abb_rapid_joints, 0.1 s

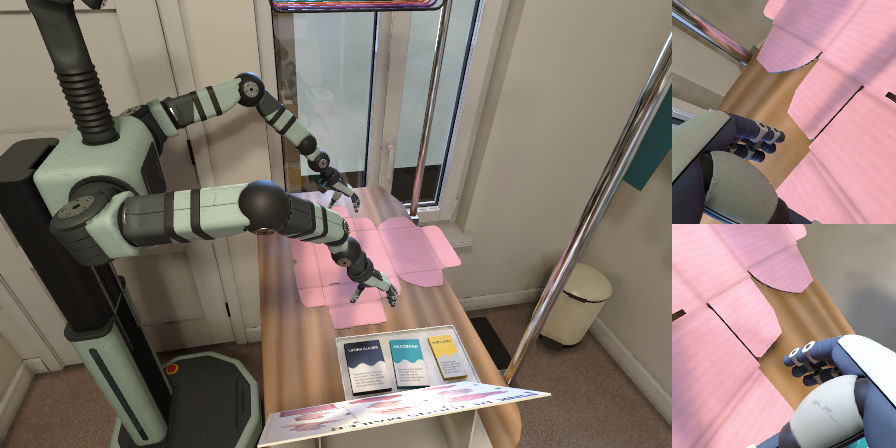R joints 104 13 34 78 30 6 -20, 610 -155 892, -11 0 -99, 99 -1 -11, 81, tips 12 -11 103, 18 89 104, 3 90 105, -11 90 102. L joints 108 17 14 76 9 -2 -20, 620 255 892, -10 -1 -99, -99 2 10, 81, tips 13 11 103, 18 -89 104, 3 -90 105, -11 -90 102. Torso joints 810. Base. Camera 371 -813 1661, 17 78 -60, 98 -20 1
T_ROB_R: MoveAbsJ [103.8,13.4,34.4,77.5,29.7,5.9,-19.8], vmax, fine, tool0;
T_ROB_R: g_MoveTo 80.6;
T_ROB_R: Set_thumb [12.4,-10.7,103.2];
T_ROB_R: Set_index [17.8,89.2,103.8];
T_ROB_R: Set_middle [3.3,89.7,105.1];
T_ROB_R: Set_ring [-10.8,90.1,102.4];
T_ROB_L: MoveAbsJ [108.0,17.1,13.7,75.9,8.8,-1.6,-20.4], vmax, fine, tool0;
T_ROB_L: g_MoveTo 80.6;
T_ROB_L: Set_thumb [12.6,10.7,103.2];
T_ROB_L: Set_index [17.7,-89.0,104.3];
T_ROB_L: Set_middle [3.2,-89.7,105.1];
T_ROB_L: Set_ring [-10.5,-90.1,102.1];
Set_torso [810.2];
Set_base [0.0,0.0,0.0];

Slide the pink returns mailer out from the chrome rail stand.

T_ROB_R: MoveAbsJ [101.5,12.8,33.9,76.2,28.5,7.0,-19.8], vmax, fine, tool0;
T_ROB_R: Set_thumb [12.5,-10.5,102.8];
T_ROB_R: Set_middle [3.3,90.1,104.8];
T_ROB_L: MoveAbsJ [105.5,16.7,13.8,74.7,8.1,-0.2,-20.3], vmax, fine, tool0;
T_ROB_L: Set_thumb [12.6,10.3,103.3];
T_ROB_L: Set_middle [3.2,-89.1,104.9];
Set_base [0.1,0.0,0.0];
